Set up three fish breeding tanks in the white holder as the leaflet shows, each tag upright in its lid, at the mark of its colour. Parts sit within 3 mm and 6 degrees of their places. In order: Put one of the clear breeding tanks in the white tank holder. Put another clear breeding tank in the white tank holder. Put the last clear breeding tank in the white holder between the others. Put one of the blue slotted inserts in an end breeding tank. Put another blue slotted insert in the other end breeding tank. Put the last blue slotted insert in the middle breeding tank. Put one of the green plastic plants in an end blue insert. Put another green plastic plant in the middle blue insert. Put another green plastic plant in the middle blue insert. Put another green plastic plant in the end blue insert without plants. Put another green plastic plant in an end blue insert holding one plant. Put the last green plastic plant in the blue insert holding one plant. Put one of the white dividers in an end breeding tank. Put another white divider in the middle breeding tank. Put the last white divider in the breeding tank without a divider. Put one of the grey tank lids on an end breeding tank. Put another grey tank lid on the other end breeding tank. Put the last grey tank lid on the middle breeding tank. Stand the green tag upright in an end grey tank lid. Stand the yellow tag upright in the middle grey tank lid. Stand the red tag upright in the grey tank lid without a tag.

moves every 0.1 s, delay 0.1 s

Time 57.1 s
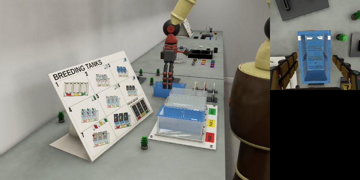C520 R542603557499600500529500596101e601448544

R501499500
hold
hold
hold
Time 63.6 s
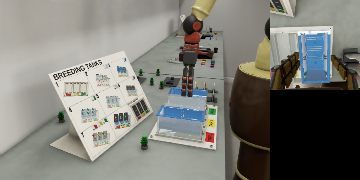C520 R557595511499600500530501595099e615440523

hold
hold
hold
R496487503500498500500
R488476507500494500497
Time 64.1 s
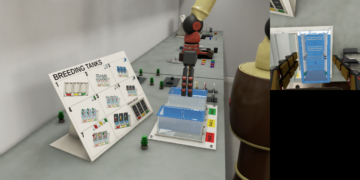C520 R556594512499600500529500596100e616439523

R472473516500489500500
R459479524500485500500
R448486529500480499500
R444492531500477500500
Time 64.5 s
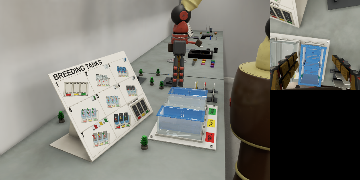C520 R543585519500600499511501599100e614438526

R444496532501475501500
R445497532501474501500
R446498532501472501500
R445498532500471502500
